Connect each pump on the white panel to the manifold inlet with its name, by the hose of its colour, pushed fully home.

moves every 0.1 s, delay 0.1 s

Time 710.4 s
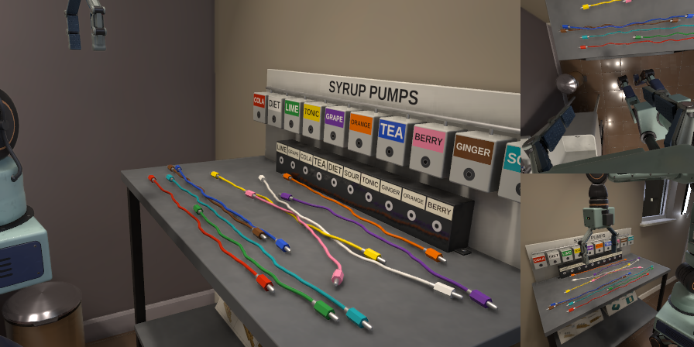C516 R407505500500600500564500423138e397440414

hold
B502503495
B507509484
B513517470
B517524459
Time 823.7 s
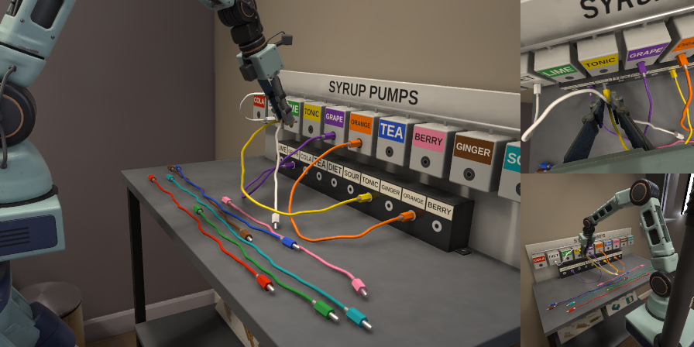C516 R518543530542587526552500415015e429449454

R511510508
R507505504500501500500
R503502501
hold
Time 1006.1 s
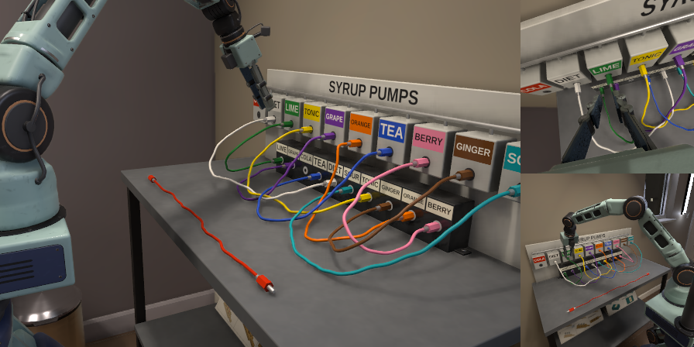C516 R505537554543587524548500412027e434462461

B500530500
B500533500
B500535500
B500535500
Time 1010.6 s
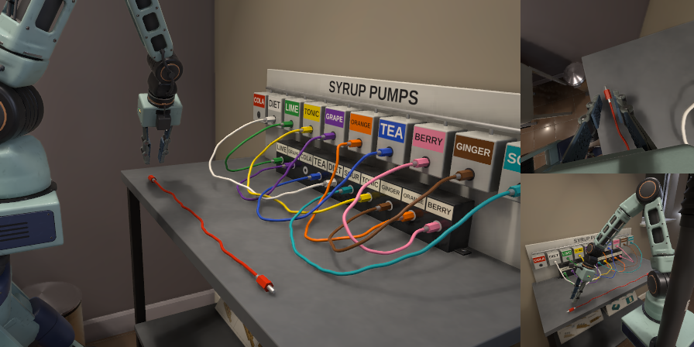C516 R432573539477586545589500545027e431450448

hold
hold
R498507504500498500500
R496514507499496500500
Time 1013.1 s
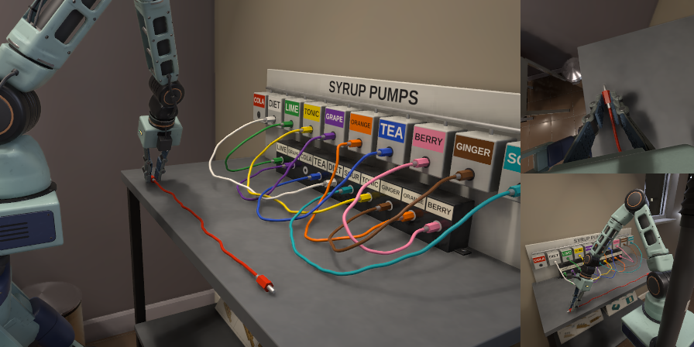C516 R430586542475587543586500550015e442458457

R501473502500507500500
R502468502500511500500
R503463503500515500500
R504460505500517501500
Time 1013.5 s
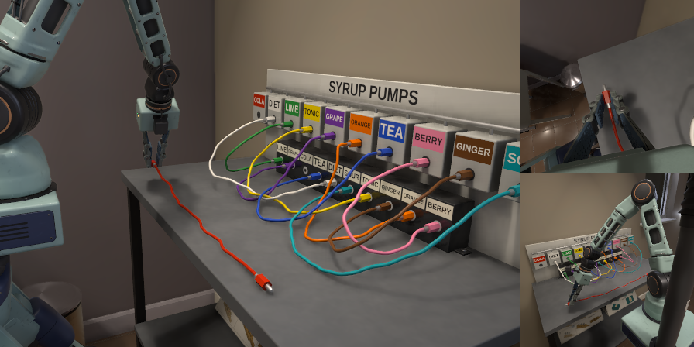C516 R431574542482587545592500538015e432451453

R506460507500518501500
R509461509500518500500
R511462511500517500500
R513463513501517500500
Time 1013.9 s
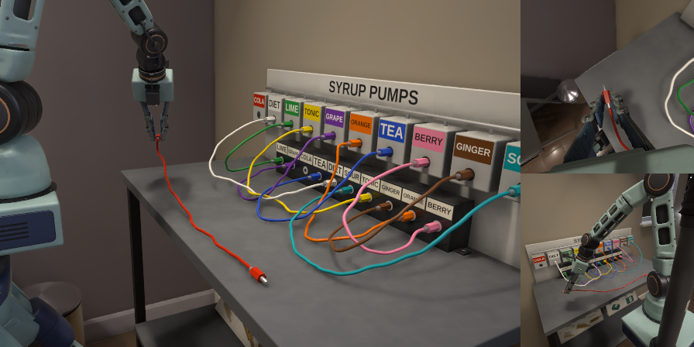C516 R434556546494587549599500512015e410442449

R517468517501518500500
R520472520500518500500
R525480524500518500500
R527487526500518500500
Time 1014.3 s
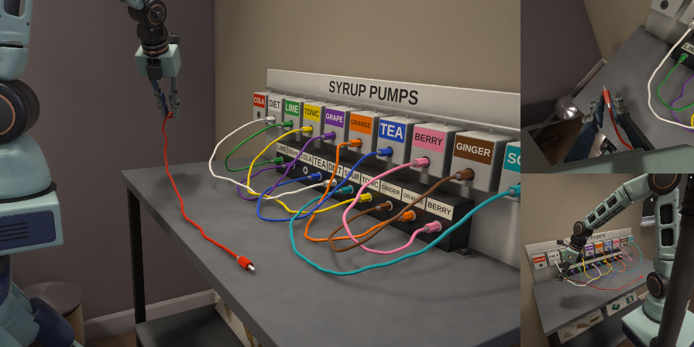C516 R442543553507587548599500485015e402441449

R529492529501519500500
R530496529501519500500
R530499529501519500500
R530501529501518500500
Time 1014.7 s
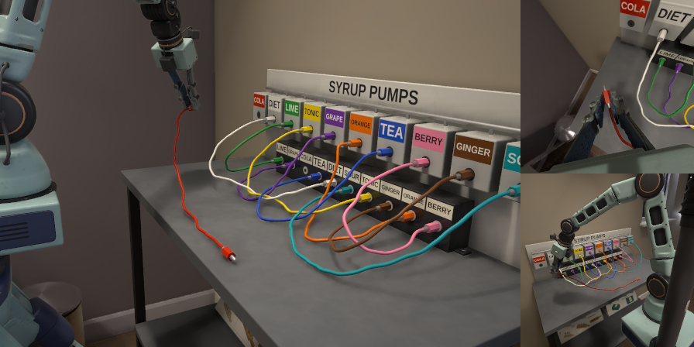C516 R455539565520587545591500459015e411444457

R529501528500518499500
R530501529500519499500
R530502529501519499500
R530504529501518499500
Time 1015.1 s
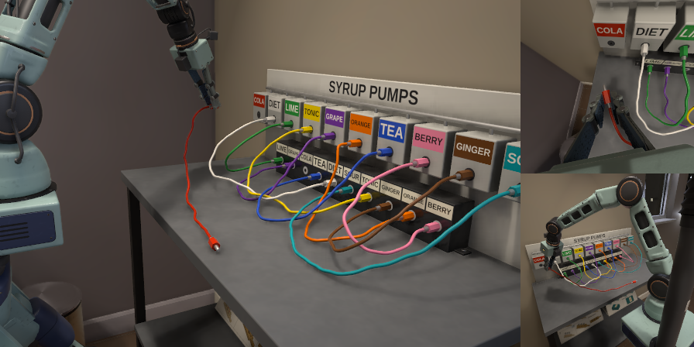C516 R468540577532587537577500436015e418450471

R530507528501518499500
R528510527501518500500
R526513524501516500500
R523515519500513499500
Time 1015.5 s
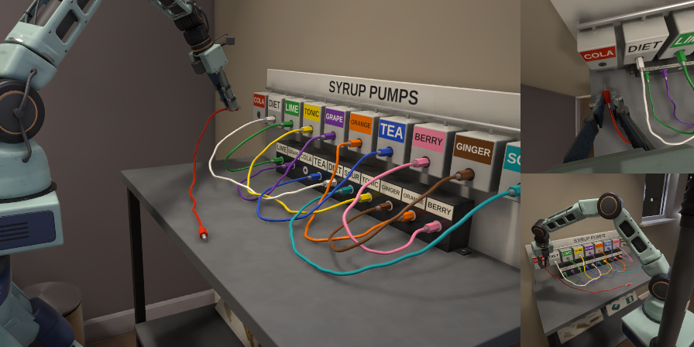C516 R481543589540587528557500418015e422461488

R517513513500508499500
R512508508501503499500
R507504504
R503502502
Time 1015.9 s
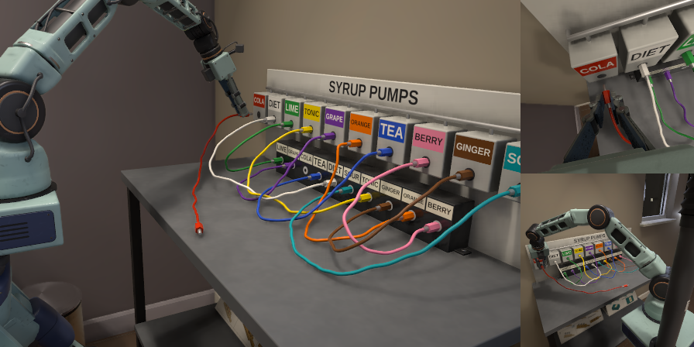C516 R488548594544587524548500412015e425470498

R501501501
hold
hold
hold
R502500502500501500500
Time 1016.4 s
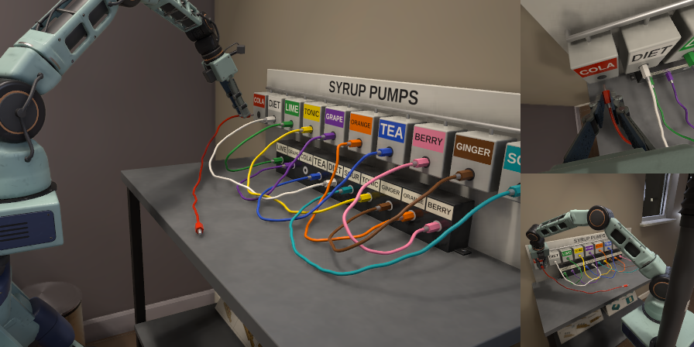C516 R489548595544586524548500412015e426471498

R505501503
R506502504500502500500
R506501503
R505499504
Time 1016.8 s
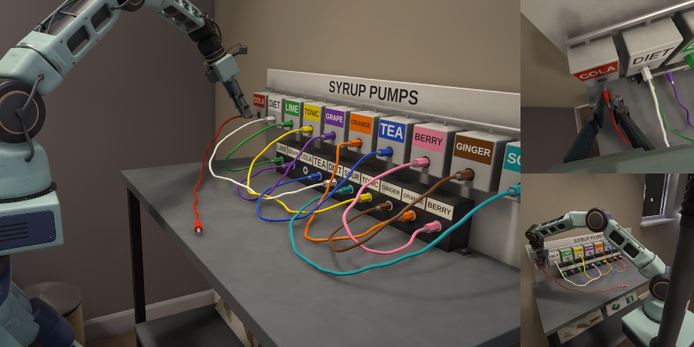C516 R491549596545586523546500411015e426473500

R505500503
R505500503
R505500503
R506500503
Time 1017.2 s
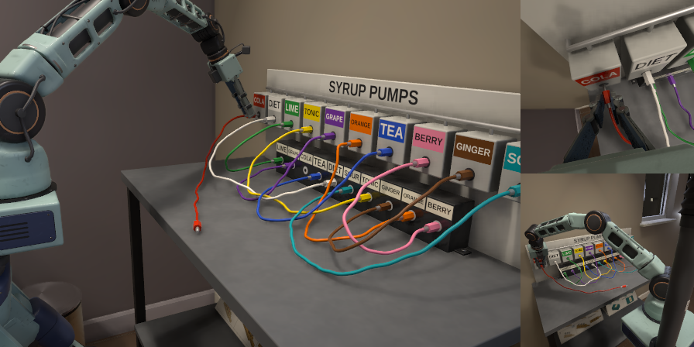C516 R493548598545586523546500411015e427475502

R507500504
R509499505500500500500
R512499506
R513499507
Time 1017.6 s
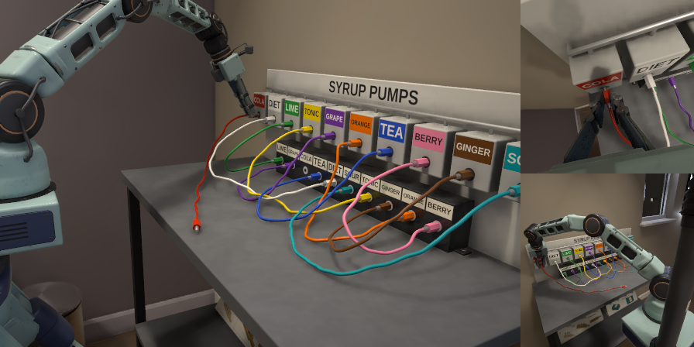C516 R495548599543587522546500411015e429478503

R515499508
R517499509
R520499510
R519500510
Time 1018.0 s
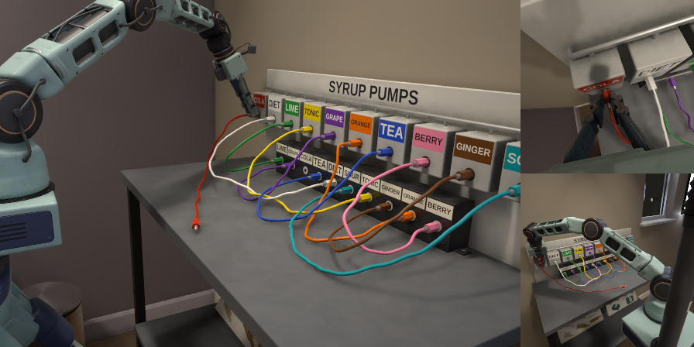C516 R496548599542588521546499411016e431483506

R515500508
R510500505
R505501502
R502501500
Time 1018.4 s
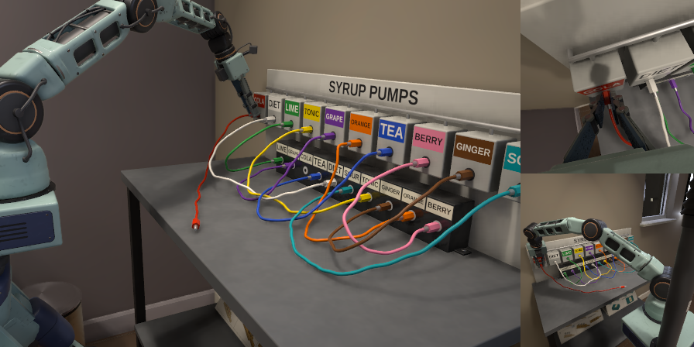C516 R497548600542588522546500411015e431483506

R501500500
R501500499
hold
hold
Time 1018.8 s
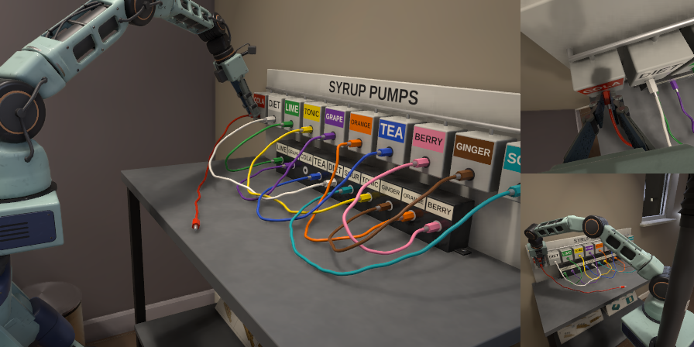C516 R496548600544587523546500411015e430480504

R500500500500501499511
R499499499
R495493496500500500500e500492494
R490487491500500500500e497485489
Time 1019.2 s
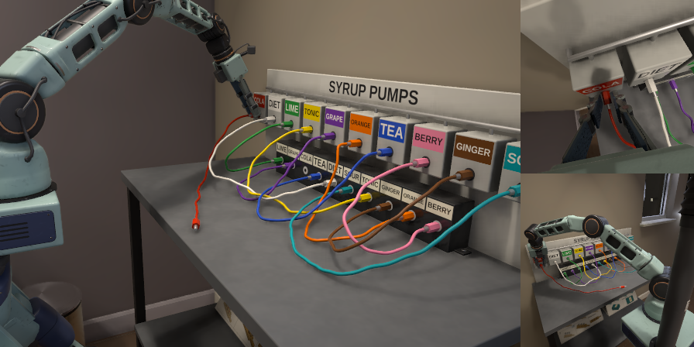C516 R496548599545587523546500411027e429479504

R486484481500505500500e490477485
R485486472500510500500
R488492464500515500500
R490500458500518501500
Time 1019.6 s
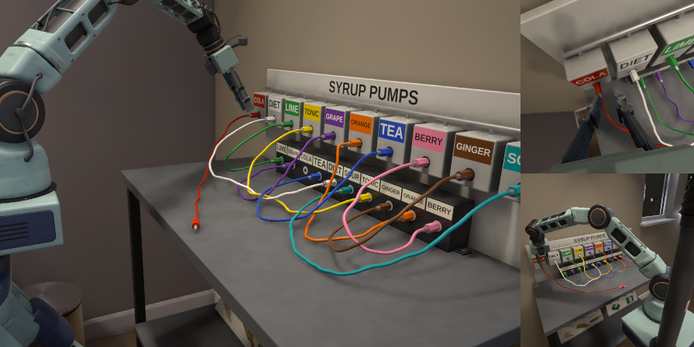C516 R490542590547586519537500407027e426470498

R492506457499519501500
R493508456499519500500
R493509457499519500500
R493510457499519501500
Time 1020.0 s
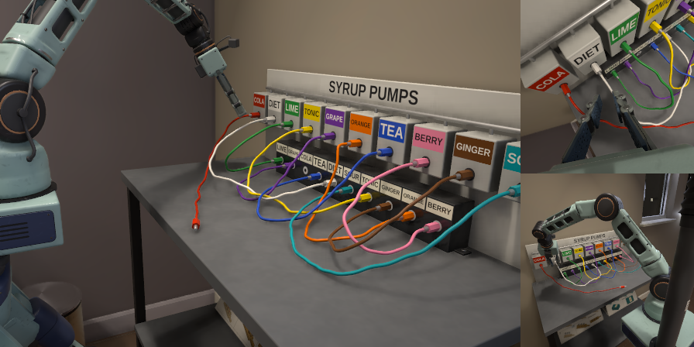C516 R486545571550586506510501400027e418461491

R493511458499519501500
R493510458499520500500
R493510457499520500500
R493510457500519501500
